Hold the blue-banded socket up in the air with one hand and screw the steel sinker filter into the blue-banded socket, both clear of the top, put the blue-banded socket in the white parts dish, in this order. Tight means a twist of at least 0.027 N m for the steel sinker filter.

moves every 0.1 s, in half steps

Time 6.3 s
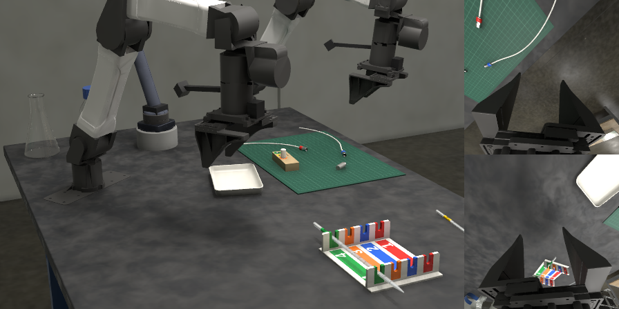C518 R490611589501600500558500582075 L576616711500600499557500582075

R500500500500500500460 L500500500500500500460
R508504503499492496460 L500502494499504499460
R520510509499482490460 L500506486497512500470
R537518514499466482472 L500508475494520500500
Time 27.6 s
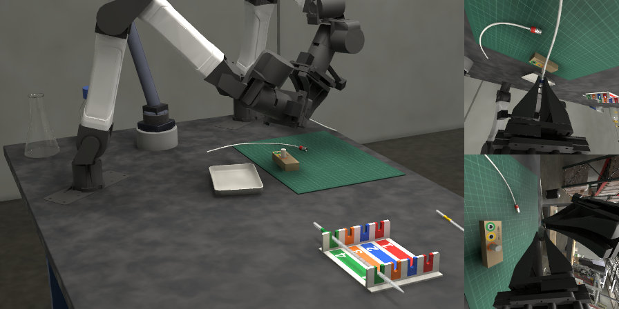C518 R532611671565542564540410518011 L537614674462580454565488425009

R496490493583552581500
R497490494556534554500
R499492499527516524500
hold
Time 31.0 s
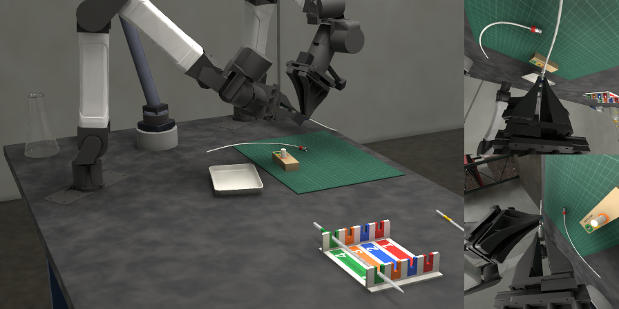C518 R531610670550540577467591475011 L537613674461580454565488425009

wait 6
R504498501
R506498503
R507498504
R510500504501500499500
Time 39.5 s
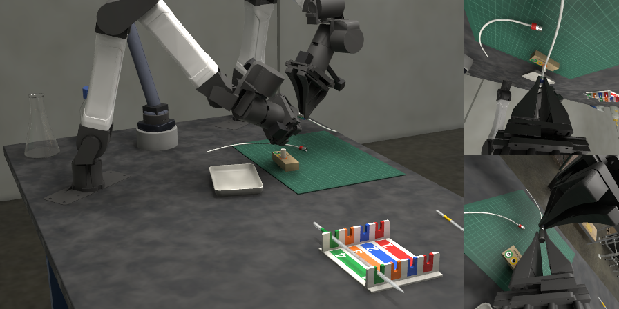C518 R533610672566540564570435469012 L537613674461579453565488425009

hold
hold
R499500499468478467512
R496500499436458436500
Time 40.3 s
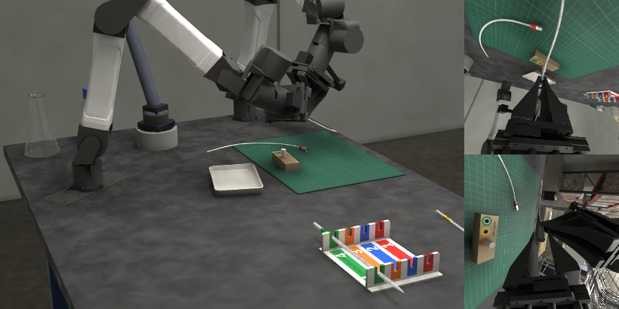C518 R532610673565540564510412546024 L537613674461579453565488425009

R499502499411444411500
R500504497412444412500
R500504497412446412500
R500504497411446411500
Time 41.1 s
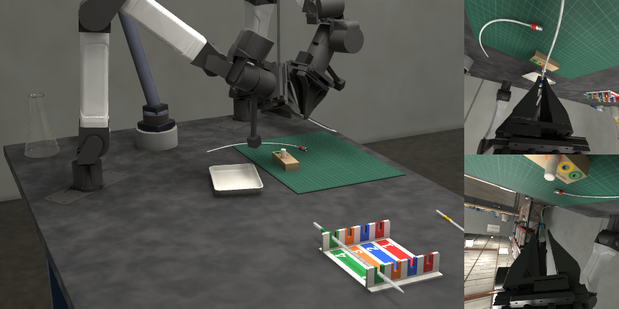C518 R532611672565541564424541551024 L537613674461579453565488425009

R506494497412446409500
R507494499412446409500
R506496497412444409500
R503498497424450421486
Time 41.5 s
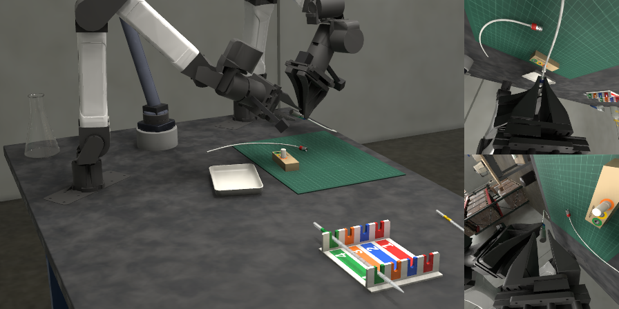C518 R533611671565541564456589488024 L537613674461579453565488425009

R499498501475484475500
R497500503535524535500
R499500501573548576497
R497502500586556589500
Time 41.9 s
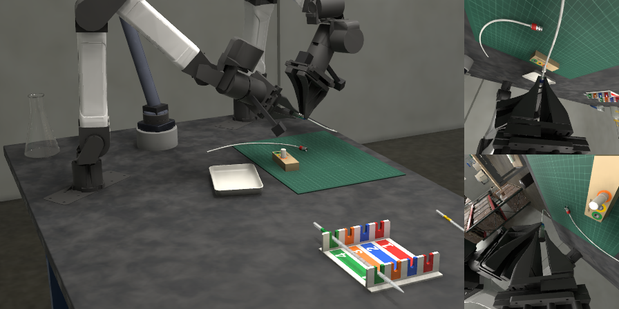C518 R533611671565541564438577513012 L537613674461579453565488425009

R496502501588556591500
R497500503589556589500
R497500503589556589500
R497498503589556589500
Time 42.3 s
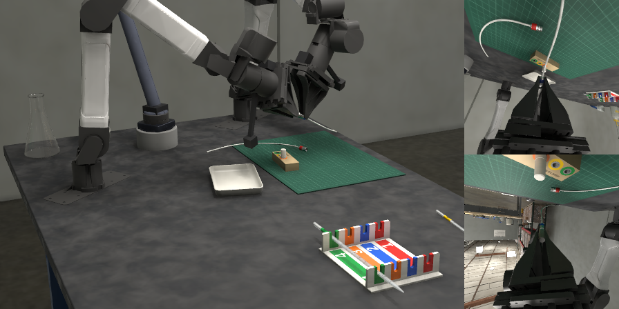C518 R532612672565541564427511567012 L537613674461579453565488425009

R496498501589556589500
R496496501589556589500
R497496500589556589500
R499494501589554589500
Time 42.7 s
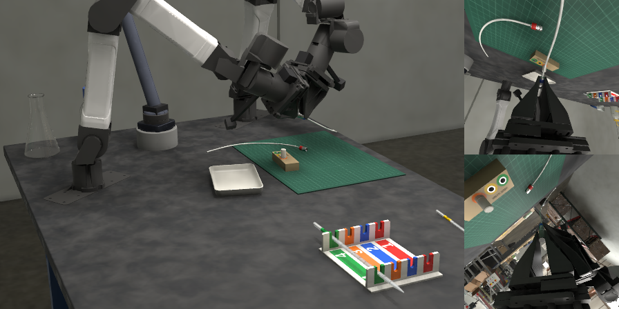C518 R532611672566540564470437571012 L537613674461579453565488425009

R499494501589554589500
R500494500589554589500
R501494499590554588500
R501494499590552588500
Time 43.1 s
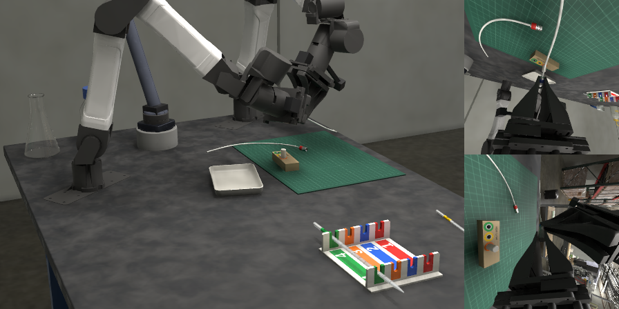C518 R532610672566540563535409522012 L537613674461579453565488425009

R503494500590554588500
R503494500585550582500
R501494501556534554500
R501496501527516524500
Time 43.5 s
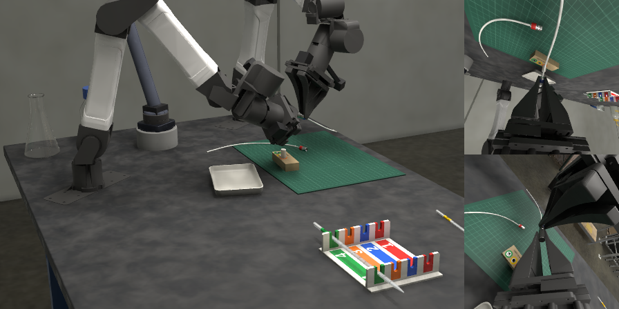C518 R532610672565540564570435469012 L537613674461579453565488425009

hold
hold
R499498499468480467512
R497500497435458435500
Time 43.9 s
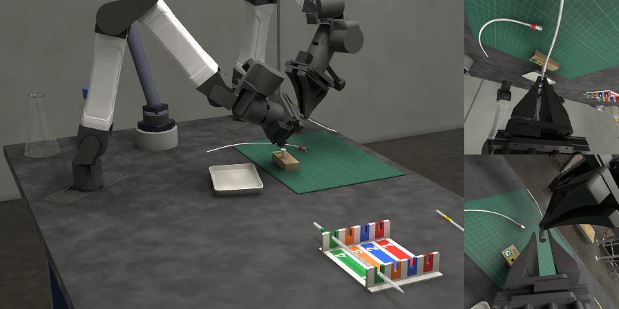C518 R532610672565540564565426481024 L537613674461579453565488425009

R497500500415446415500
R497500503411444411500
R499502501411444411500
R500502500411444411500
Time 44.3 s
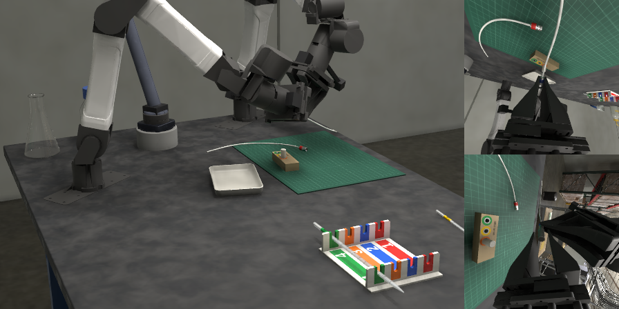C518 R532610672565541564510412546024 L537613674461579453565488425009

R500504500411446411500
R500504500411446411500
R501504499412446412500
R501504499411444411500
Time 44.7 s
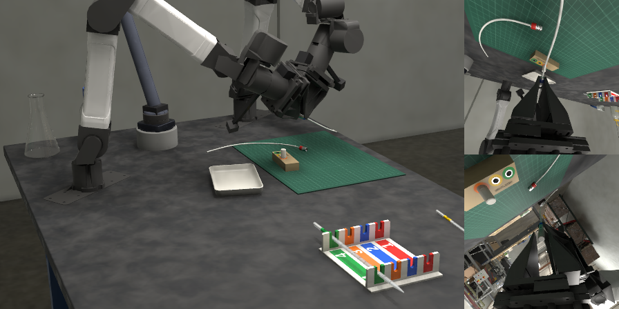C518 R532611672566540564448462577024 L537613674461579453565488425009

R503502497411444411500
R506500497412444409500
R507498499412446409500
R506496497412446409500
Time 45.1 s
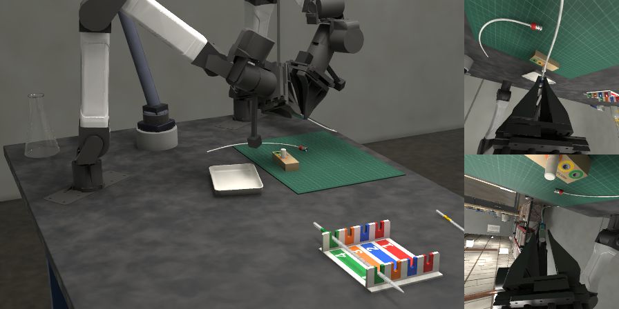C518 R533611672565540564424541551024 L537613674461579453565488425009

R506494497411446408500
R504494499412444409500
R506496497412444409500
R504498496424452421486
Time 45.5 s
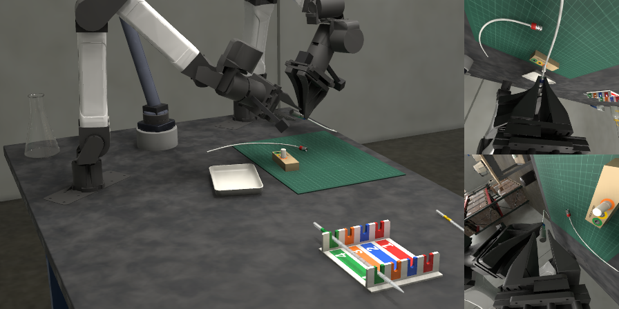C518 R533611671565541564456589488023 L537613674461579453565488425009

R500498500475484475500
R499498504535522535500
R499500501575548575497
R497504500586556589500
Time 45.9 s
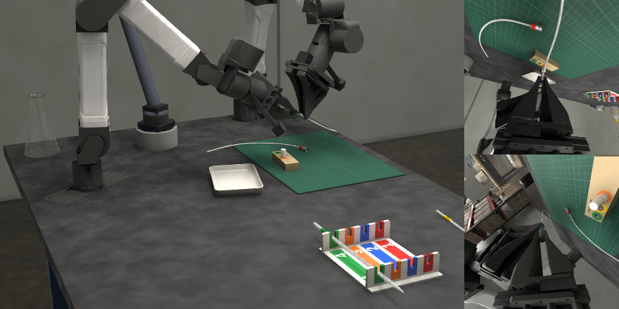C518 R533612671565541564438577514012 L537613674461579453565488425009

R496502501588556591500
R497500503589556589500
R497498503589556589500
R497496503589556589500
